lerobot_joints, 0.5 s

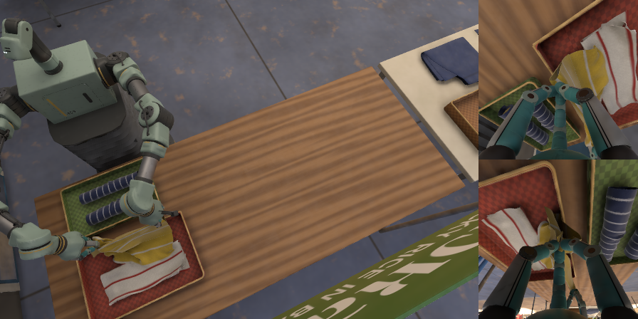R joints 103 19 -105 56 142 -93 -74, 649 -116 135, 5 21 -98, -74 67 10, 4, tips 0 -7 148, 10 7 147, -8 7 147. L joints 106 15 -113 56 -98 98 7, 648 139 135, 5 0 -100, 100 1 5, 0, tips 0 2 147, -2 -9 145, -10 -1 143. Torso joints 257. Base. Camera 938 343 1203, -34 15 -93, 40 92 1
{"right_j1.pos": 102.7, "right_j2.pos": 18.6, "right_j3.pos": -104.8, "right_j4.pos": 56.4, "right_j5.pos": 141.9, "right_j6.pos": -93.5, "right_j7.pos": -74.4, "right_grip.pos": 3, "right_thumb_x.pos": 0.0, "right_thumb_y.pos": -6.7, "right_thumb_z.pos": 147.6, "right_index_x.pos": 9.6, "right_index_y.pos": 7.1, "right_index_z.pos": 146.9, "right_middle_x.pos": -8.0, "right_middle_y.pos": 7.2, "right_middle_z.pos": 147.1, "left_j1.pos": 106.5, "left_j2.pos": 14.7, "left_j3.pos": -113.4, "left_j4.pos": 55.6, "left_j5.pos": -97.7, "left_j6.pos": 97.6, "left_j7.pos": 7.4, "left_grip.pos": 0, "left_thumb_x.pos": 0.0, "left_thumb_y.pos": 1.9, "left_thumb_z.pos": 146.8, "left_index_x.pos": -2.3, "left_index_y.pos": -8.6, "left_index_z.pos": 145.4, "left_middle_x.pos": -9.7, "left_middle_y.pos": -0.6, "left_middle_z.pos": 143.1, "t1.pos": 256.6, "forward.pos": 0.0, "left.pos": 0.0, "turn_left.pos": 0.0}

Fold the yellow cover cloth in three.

{"right_j1.pos": 107.3, "right_j2.pos": 16.7, "right_j3.pos": -102.8, "right_j4.pos": 56.9, "right_j5.pos": 133.6, "right_j6.pos": -94.5, "right_j7.pos": -81.9, "right_grip.pos": 10, "right_thumb_x.pos": 0.0, "right_thumb_y.pos": 13.6, "right_thumb_z.pos": 135.6, "right_index_x.pos": -13.0, "right_index_y.pos": -7.6, "right_index_z.pos": 131.1, "right_middle_x.pos": 14.1, "right_middle_y.pos": -8.2, "right_middle_z.pos": 130.5, "left_j1.pos": 111.2, "left_j2.pos": 14.9, "left_j3.pos": -112.4, "left_j4.pos": 56.3, "left_j5.pos": -99.9, "left_j6.pos": 95.2, "left_j7.pos": 9.3, "left_grip.pos": 10, "left_thumb_x.pos": 0.0, "left_thumb_y.pos": -16.2, "left_thumb_z.pos": 135.2, "left_index_x.pos": -17.8, "left_index_y.pos": 10.7, "left_index_z.pos": 129.1, "left_middle_x.pos": 7.4, "left_middle_y.pos": 4.4, "left_middle_z.pos": 132.9, "t1.pos": 256.6, "forward.pos": 0.0, "left.pos": -0.2, "turn_left.pos": 0.0}
